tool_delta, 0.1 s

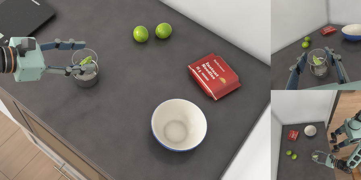R -111 732 505, 83 42 36, 40 1 -92, 65. Camera 857, 4 87 48, 100 -5 0

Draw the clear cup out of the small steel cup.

R534531507495501499495
